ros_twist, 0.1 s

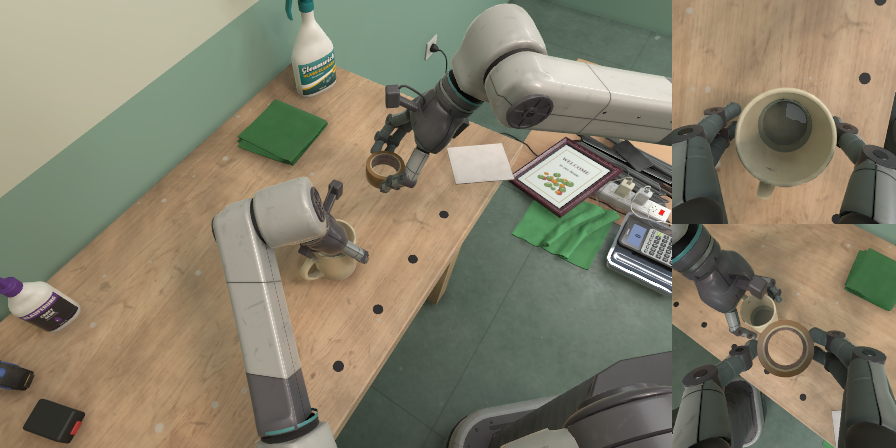R 510 350 208, 8 54 -84, 99 -14 0, 52, tips 0 -34 145, 12 34 146, -12 36 146. L 472 447 63, 29 -21 -93, -63 -78 -2, 94, tips 0 56 145, 12 -55 147, -12 -55 147. Camera 94 457 726, 54 -2 -84, -16 -99 -7

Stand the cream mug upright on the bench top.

right_twist: {linear: {x: 0.000, y: 0.000, z: 0.000}, angular: {x: 0.00, y: 0.00, z: 0.00}}
right_gripper: {position: 0.037}
right_thumb: {thumb_x: 0.000, thumb_y: -0.004, thumb_z: 0.017}
right_index: {index_x: 0.000, index_y: 0.000, index_z: 0.000}
right_middle: {middle_x: 0.000, middle_y: 0.000, middle_z: 0.000}
left_twist: {linear: {x: -0.005, y: 0.004, z: -0.002}, angular: {x: -0.22, y: -0.27, z: 0.00}}
left_gripper: {position: 0.095}
left_thumb: {thumb_x: 0.000, thumb_y: 0.000, thumb_z: 0.000}
left_index: {index_x: 0.000, index_y: 0.000, index_z: 0.000}
left_middle: {middle_x: 0.000, middle_y: 0.000, middle_z: 0.000}
